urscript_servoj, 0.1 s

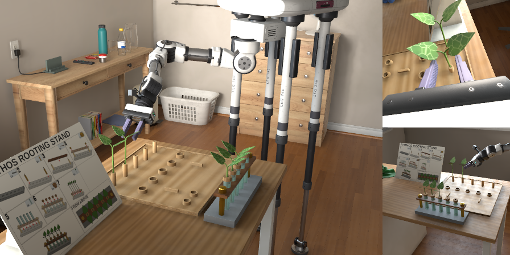R joints 46 97 -101 97 59 -33 -135, 932 86 159, 72 34 -60, 45 -89 3, 37. Torso joints 649. Base. Camera 1785 1392 775, -62 -70 -35, -75 66 2
servoj([0.8054, 1.6875, -1.7701, 1.6845, 1.0298, -0.5702, -2.3630])
rq_move(169)
set_torso([0.649])
set_base([0.000, 0.000, 0.0000])

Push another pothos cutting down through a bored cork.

servoj([0.7481, 1.6571, -1.7835, 1.6102, 1.0082, -0.5629, -2.3619])
rq_move(208)
set_base([0.000, 0.000, 0.0001])
